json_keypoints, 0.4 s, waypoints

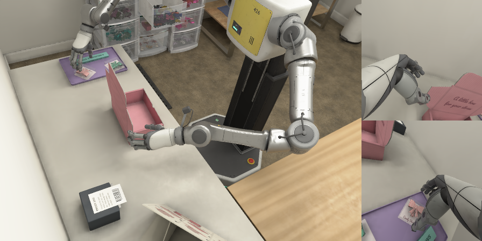R 735 -393 84, 0 0 -100, 81 59 0, 93, tips 10 -4 134, 25 106 135, 7 105 135, -11 106 132. L 727 199 208, 22 -85 -48, -97 -21 -8, 58, tips 13 -14 134, 25 -87 135, 7 -88 135, -11 -88 132. Base. Camera 1047 842 1095, -41 -52 -75, -86 50 11
{"right": {"points": [735.2, -392.9, 203.9, 688.9, -426.0, 84.0, 780.7, -359.6, 83.8], "thumb": [9.7, -3.8, 134.0], "index": [24.8, 106.0, 135.3], "middle": [6.8, 105.5, 135.1], "ring": [-11.4, 106.0, 131.6]}, "left": {"points": [700.6, 300.3, 265.3, 689.4, 190.3, 204.4, 765.1, 206.7, 210.6], "thumb": [12.5, -13.6, 134.0], "index": [24.9, -87.1, 135.5], "middle": [6.7, -87.8, 135.1], "ring": [-11.3, -87.9, 131.6]}, "base": [0.0, 0.0, 0.000]}

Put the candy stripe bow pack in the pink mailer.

{"right": {"points": [737.2, -395.1, 142.5, 690.9, -427.5, 22.5, 783.0, -362.0, 22.5], "thumb": [9.8, -3.1, 134.0], "index": [24.8, 105.2, 135.4], "middle": [6.8, 105.3, 135.0], "ring": [-11.4, 105.6, 131.5]}, "left": {"points": [701.3, 300.2, 265.0, 690.4, 190.4, 204.3, 765.3, 206.6, 210.3], "thumb": [12.9, -14.3, 134.0], "index": [25.1, -86.5, 135.5], "middle": [6.6, -87.2, 135.2], "ring": [-11.2, -87.7, 131.7]}, "base": [-0.1, 0.1, 0.000]}
